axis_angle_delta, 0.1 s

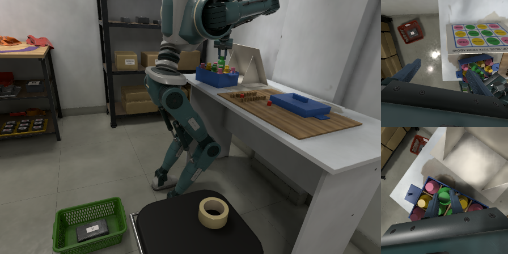R 353 156 903, 25 32 -91, 78 -63 -1, 25. L 482 351 1108, 1 0 -100, -26 -97 0, 110. Base. Camera -477 -1136 1119, 40 81 -43, 91 -41 7

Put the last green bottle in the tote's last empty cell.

right position: 0.0 0.0 -2.5; rotation: -0.34 0.30 -0.89 0.1; gripper: 1.7
base: 0.0 0.0 0.0
